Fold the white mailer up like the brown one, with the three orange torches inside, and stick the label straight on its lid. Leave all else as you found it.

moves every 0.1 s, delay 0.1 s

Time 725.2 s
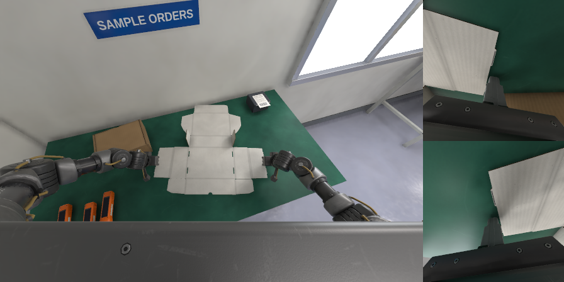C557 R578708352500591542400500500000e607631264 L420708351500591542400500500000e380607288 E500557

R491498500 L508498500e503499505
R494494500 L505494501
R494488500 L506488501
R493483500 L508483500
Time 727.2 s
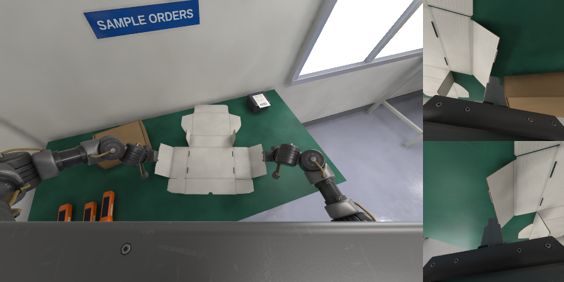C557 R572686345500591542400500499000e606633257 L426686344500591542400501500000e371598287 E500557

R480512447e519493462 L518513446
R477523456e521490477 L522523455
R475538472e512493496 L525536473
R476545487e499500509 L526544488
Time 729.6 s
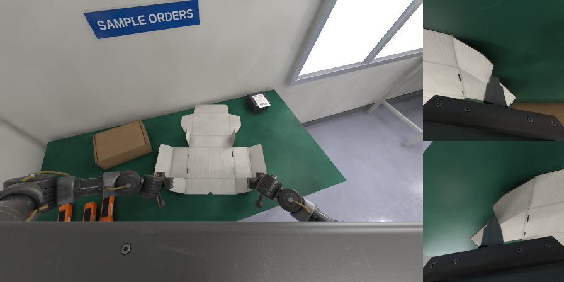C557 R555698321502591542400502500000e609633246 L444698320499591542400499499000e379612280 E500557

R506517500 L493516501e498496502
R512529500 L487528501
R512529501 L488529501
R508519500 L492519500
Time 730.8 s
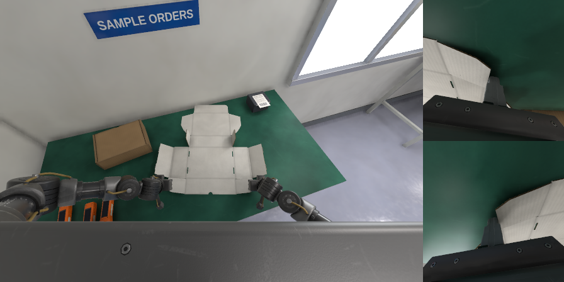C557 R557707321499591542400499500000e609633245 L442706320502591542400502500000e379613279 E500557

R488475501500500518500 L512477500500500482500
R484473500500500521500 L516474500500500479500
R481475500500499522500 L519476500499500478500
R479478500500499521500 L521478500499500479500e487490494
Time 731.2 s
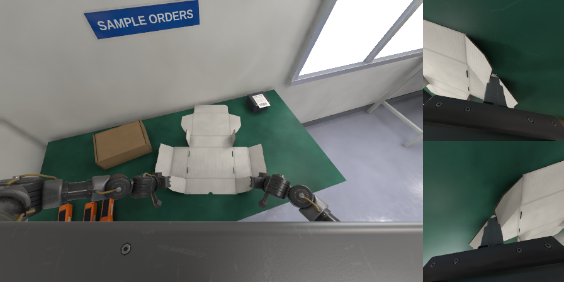C557 R553699322480588542402478500000e611632241 L446698321521588542403524499000e373609277 E500557

R472479501500500518500 L528480500500500483500e496496499
R463480500500500511500 L537480500501500490500e508504507
R453486500500500506500 L547487500
R449497500 L551498500500500499500
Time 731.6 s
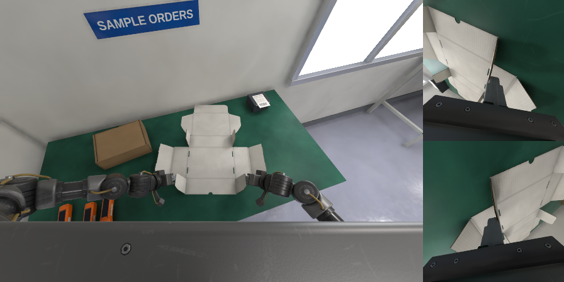C557 R538690321462582542409458499000e607634241 L461690321538582543409542500000e374608277 E500557

R449512501 L550513500
R454525500e463513503 L544525500e541528508
R463533500 L536532499e538525505
R474534499 L526533499e531520502
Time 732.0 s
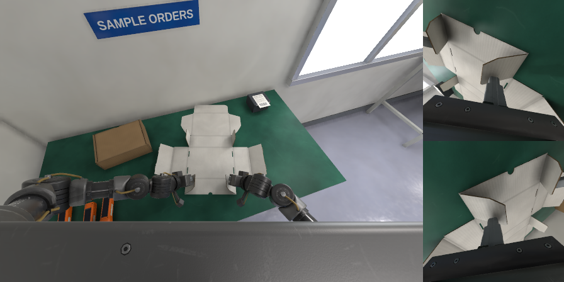C557 R522696321461582542409457500000e596639242 L477696321538582542410543499000e385617280 E500557

R485527500 L516526499
R494514499 L507514500
R498504500
L500501500
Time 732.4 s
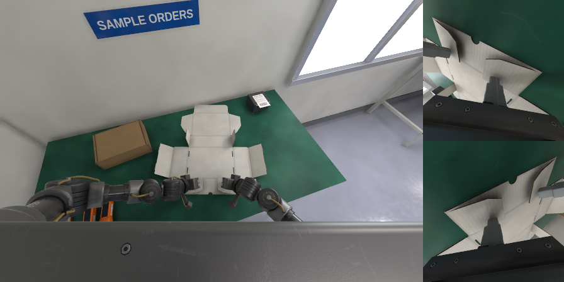C557 R516704321461582542409458499000e589641243 L482704320538582542409542499000e394623281 E500557

R500501500
hold
R504494500 L493490500
R511480500 L480471500
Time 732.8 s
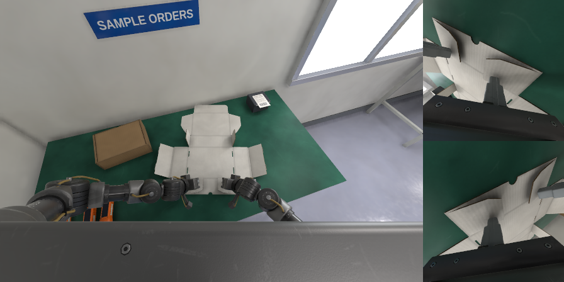C557 R516704321461582542409457499000e589641243 L482703320538582542410543499000e394622280 E500557

R520470500 L465460501
R526468500 L454463500e453467496
R530473500500500499500 L450477498500502501500e457467494
R534477500500500498500 L452491497500505504500
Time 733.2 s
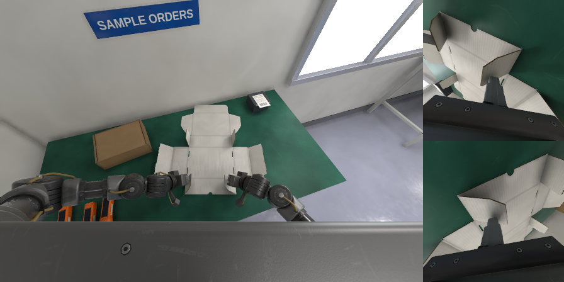C557 R526693321462582542409458499000e597638242 L466690320538582542409542500000e378611279 E500557

R530479500500500495500 L464500494501509507500
R521478500500500491500 L480503490502513510500
R507478502500500487510 L494503487502516512500
R497482506501500486507 L500503487502516513500
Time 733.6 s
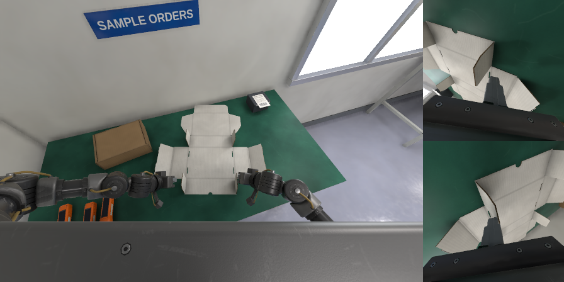C557 R534684321471586542405468499000e602636244 L456690317534586538406531515000e372606278 E500557

R485488512502500486515e487503530 L501502488503516514500
R475495517503500486500e493496548 L502502487503517514500
R469500520504501486515 L501502487502517514500
R469503521504501487500 L501502488502516514500
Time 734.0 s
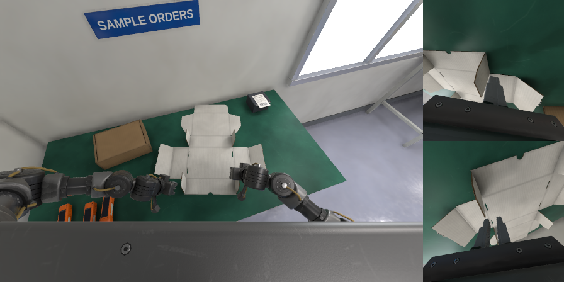C557 R526681327487588546401486499025e599635261 L457691312526590534408513537000e375606282 E500557

R471506524503500489511 L502502488502516514500
R472509525501500491500 L502502487502516513500e514502515
R475514526500500494511 L501501487502516513500
R479518527498500497500 L500501487502516514500
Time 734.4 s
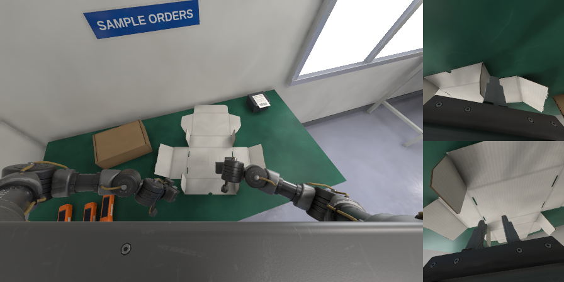C557 R516685337499587549400499500047e587632280 L457692307517593532417495556000e380607287 E500557

R483522529497500499510 L502501488502517514500
R485523530497500500500 L502502489503517514500
R486523530497499500510 L502502490503517513500
R485523529497499501500 L503502490503517512500
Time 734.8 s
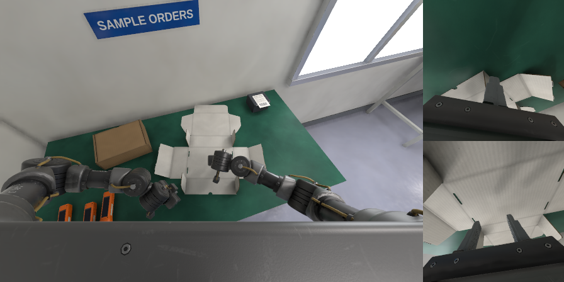C557 R509694348500589545400501500068e574632284 L458692302507594533435479573000e387610291 E500557

R487523524497500501500 L504502492503517512500e525512508
R492524517 L505503494504517512500
R496524508499500500500e486495510 L506503497504518511500
R499521503e491496506 L508503499505518511500
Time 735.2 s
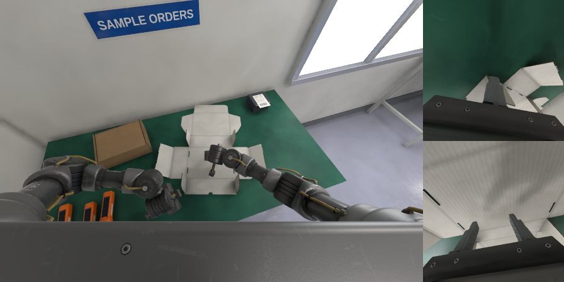C557 R506703356500591542400500500068e565629289 L460693300501593537458467584000e396614294 E500557

R500515500500500500503 L508504501505518510500
R500509499 L509504502505518509500
R500506500 L509504504505519509500
R500506500 L510503504506519509500
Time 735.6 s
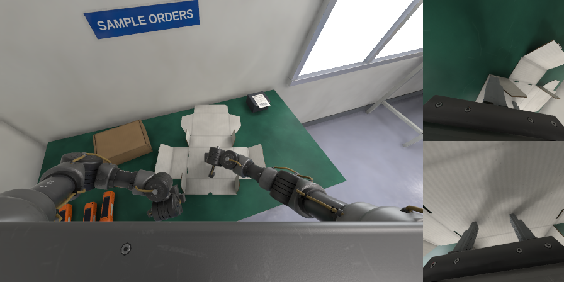C557 R505707356500591542400500500071e563629290 L463694301499591542481458589000e402615298 E500557

R500506500 L508503503505515507500
L504502503
hold
L499501501499500500500
